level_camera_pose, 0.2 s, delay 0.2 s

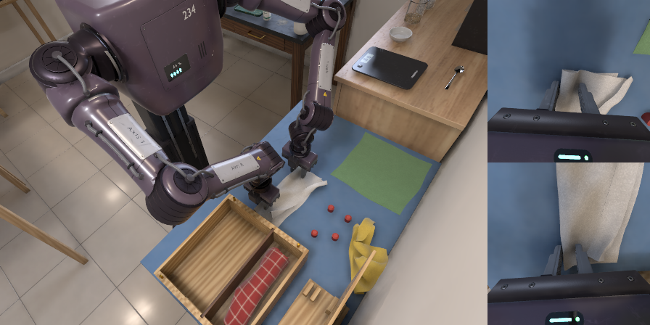R -29 885 473, -1 100 0, 76 1 -65, 22. L 103 887 594, 1 100 1, 76 0 -65, 34. Base. Camera 901, -8 80 59, 99 10 0
R493721368499600500576501435022 L526722399501600501576500435034 B500500500

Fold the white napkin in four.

R493721368500600500576500435014 L525722399500600501576500435022
